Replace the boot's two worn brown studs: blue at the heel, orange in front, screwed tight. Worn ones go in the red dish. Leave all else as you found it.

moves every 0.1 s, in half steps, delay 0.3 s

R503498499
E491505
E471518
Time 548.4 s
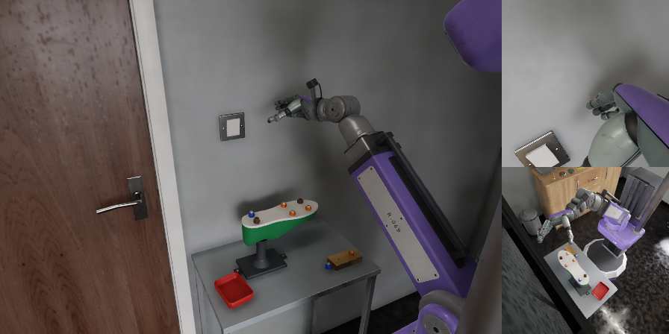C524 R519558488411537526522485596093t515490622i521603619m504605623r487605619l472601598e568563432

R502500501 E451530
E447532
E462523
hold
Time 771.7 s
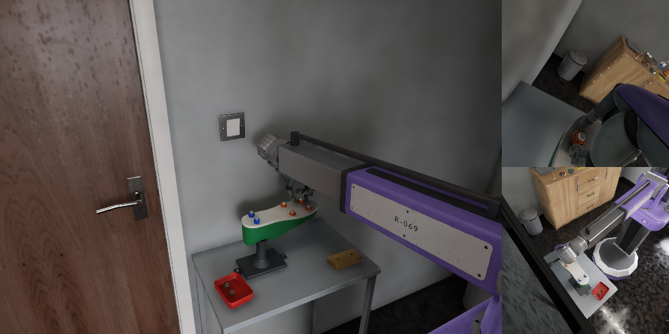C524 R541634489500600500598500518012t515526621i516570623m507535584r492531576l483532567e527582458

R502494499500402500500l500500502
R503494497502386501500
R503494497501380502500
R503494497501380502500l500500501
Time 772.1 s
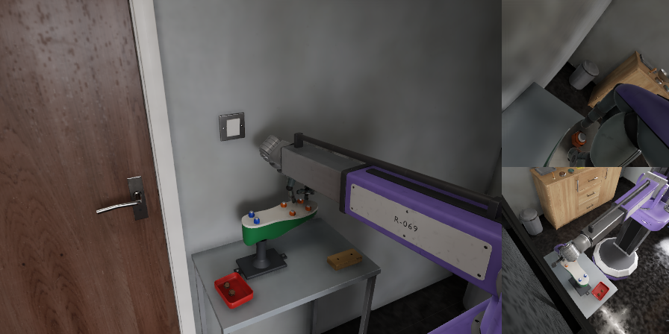C524 R541634489500600499586500552015t515524622i515571623m507536587r491532578l482532569e531582450

R502494499501378502500
R502494499501380502500
R504496499501382502500
R504496501503384503500
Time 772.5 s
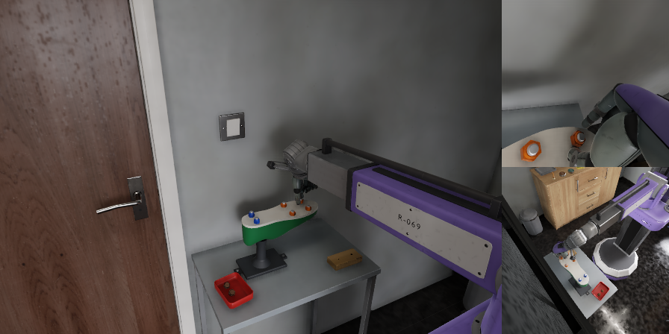C524 R541633488501600498520502598015t515524622i515571623m507536587r491532579l482532570e549581438

R504496501501384504500
R504498501501384504500
R502500501499382504500
R502502501499380504500
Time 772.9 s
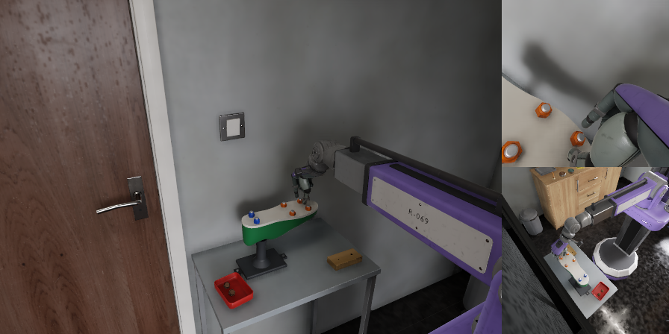C524 R541633488502600499442502582015t515524622i515571623m507536587r491532579l482532570e566581444

R502500501499380504500
R502500501498380501500
R502502501498386501500t500503500i500497500
R500502500498414501500t500506500i500495500
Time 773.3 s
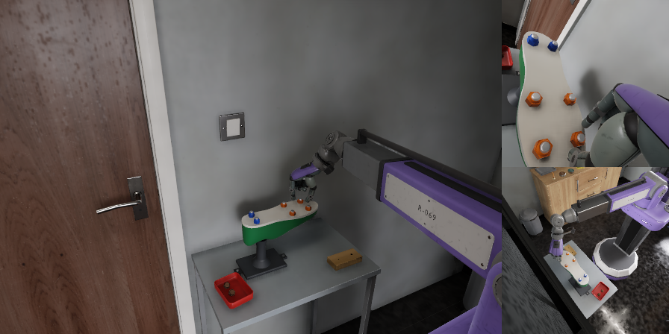C524 R541633488501600501401501514015t515524622i515571623m507536587r491532579l482532570e573581463

R500502500498446501500i500494500
Rt500505500i501494500
R502498499t500505500i501495500
Rt500505500i501495499
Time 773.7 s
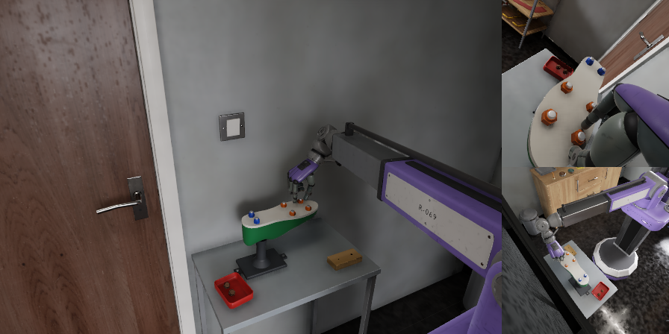C524 R541634489500600501411501454008t515529622i515567623m507536587r491532579l482532570e569582479

Rt500500499i500499500
Rt501505498i501494499m500500499r500499499
Rt502512495i502488497m500498496r500499496l501500497
Rt502517494i502483495l502499496
R502498499500512500500m500498496r500499496
